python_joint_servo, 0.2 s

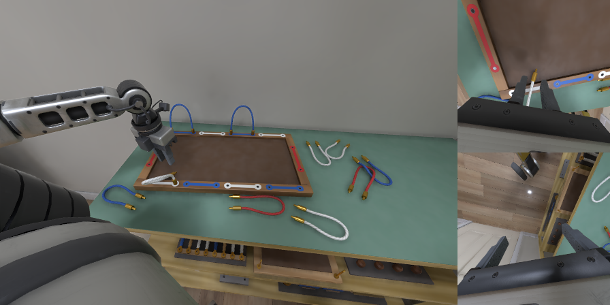R joints -3 135 6 132 -53 63 -109, 300 -290 1054, 0 0 -100, 57 83 0, 110. L joints 109 102 -113 121 -97 82 29, 311 433 932, 11 -2 -99, 14 -99 3, 28. Torso joints 418. Base. Head 35 41. Camera 108 49 1299, 61 44 -66, 58 -81 0
right.servo_j([-0.044, 2.348, 0.100, 2.305, -0.923, 1.106, -1.907])
right.gripper.move(0.110)
left.servo_j([1.910, 1.783, -1.979, 2.120, -1.693, 1.429, 0.500])
left.gripper.move(0.028)
torso.move(0.418)
base.move(0.000, 0.000, 0.000)
head.move(0.619, 0.722)

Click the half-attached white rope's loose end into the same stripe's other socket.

right.servo_j([-0.045, 2.348, 0.099, 2.306, -0.925, 1.104, -1.906])
left.servo_j([1.930, 1.932, -1.997, 2.233, -1.827, 1.327, 0.473])
